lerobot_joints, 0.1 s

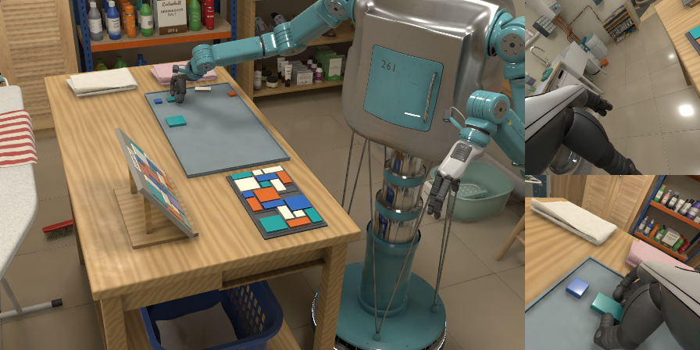R joints -21 45 38 72 13 -62 97, 194 -782 859, 27 -14 -95, -47 -88 0, 16, tips 17 25 106, 17 68 107, 7 44 74. L joints 5 28 -5 144 20 -104 26, 361 252 1006, -3 0 -100, -100 0 3, 96, tips 15 12 123, 21 -106 124, 4 -106 125. Torso joints 391. Base. Camera 1524 619 1782, -67 -51 -54, -62 78 3
{"right_j1.pos": -21.4, "right_j2.pos": 44.8, "right_j3.pos": 37.6, "right_j4.pos": 72.5, "right_j5.pos": 13.0, "right_j6.pos": -62.1, "right_j7.pos": 97.2, "right_grip.pos": 17, "right_thumb_x.pos": 16.8, "right_thumb_y.pos": 24.8, "right_thumb_z.pos": 106.2, "right_index_x.pos": 17.1, "right_index_y.pos": 68.5, "right_index_z.pos": 107.5, "right_middle_x.pos": 6.5, "right_middle_y.pos": 43.9, "right_middle_z.pos": 74.0, "left_j1.pos": 5.1, "left_j2.pos": 27.9, "left_j3.pos": -5.0, "left_j4.pos": 144.0, "left_j5.pos": 20.3, "left_j6.pos": -103.9, "left_j7.pos": 26.1, "left_grip.pos": 100, "left_thumb_x.pos": 15.1, "left_thumb_y.pos": 12.0, "left_thumb_z.pos": 123.1, "left_index_x.pos": 21.2, "left_index_y.pos": -105.7, "left_index_z.pos": 124.2, "left_middle_x.pos": 4.1, "left_middle_y.pos": -106.2, "left_middle_z.pos": 125.3, "t1.pos": 390.7, "forward.pos": 0.0, "left.pos": 0.0, "turn_left.pos": 0.0}

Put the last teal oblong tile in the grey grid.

{"right_j1.pos": -21.2, "right_j2.pos": 44.7, "right_j3.pos": 37.4, "right_j4.pos": 72.1, "right_j5.pos": 12.8, "right_j6.pos": -61.8, "right_j7.pos": 97.2, "right_grip.pos": 12, "right_thumb_x.pos": 17.2, "right_thumb_y.pos": 27.4, "right_thumb_z.pos": 105.9, "right_index_x.pos": 18.1, "right_index_y.pos": 63.5, "right_index_z.pos": 107.5, "right_middle_x.pos": 6.5, "right_middle_y.pos": 43.9, "right_middle_z.pos": 74.1, "left_j1.pos": 5.1, "left_j2.pos": 27.9, "left_j3.pos": -5.0, "left_j4.pos": 144.0, "left_j5.pos": 20.3, "left_j6.pos": -103.9, "left_j7.pos": 26.1, "left_grip.pos": 100, "left_thumb_x.pos": 15.1, "left_thumb_y.pos": 12.0, "left_thumb_z.pos": 123.1, "left_index_x.pos": 21.2, "left_index_y.pos": -105.7, "left_index_z.pos": 124.2, "left_middle_x.pos": 4.1, "left_middle_y.pos": -106.2, "left_middle_z.pos": 125.3, "t1.pos": 390.7, "forward.pos": -0.1, "left.pos": -0.2, "turn_left.pos": 0.0}
